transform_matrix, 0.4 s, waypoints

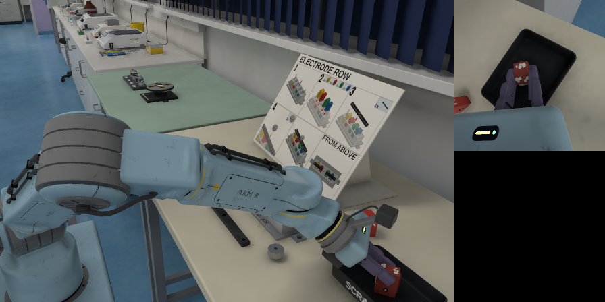R 575 -414 47, 55 -61 -58, -74 -67 0, 21. Base. Camera 153 -728 484, 38 82 -43, 91 -42 -1
matrix: 0.388 -0.742 0.548 0.575 -0.428 -0.671 -0.605 -0.414 0.816 0.000 -0.578 0.047; gripper: 0.021
base: 0.000 0.000 0.000

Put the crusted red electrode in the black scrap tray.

matrix: 0.387 -0.741 0.548 0.575 -0.428 -0.671 -0.605 -0.414 0.816 0.000 -0.578 0.047; gripper: 0.033
